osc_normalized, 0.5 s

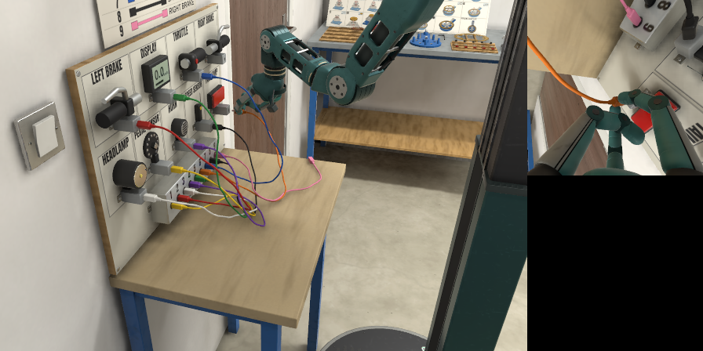R 549 -251 990, 66 -7 -74, 75 4 66, 21, tips 0 28 104, 12 7 149, -12 7 149. Base. Camera 121 970 1511, 25 -83 -50, -96 -29 0

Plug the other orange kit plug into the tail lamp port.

[0.030, -0.002, 0.001, -0.008, 0.002, 0.007, 0.92, 0.000, 0.000, 0.000, 0.000, 0.000, 0.000, 0.000, 0.000, 0.000, 0.000, 0.000, 0.000]
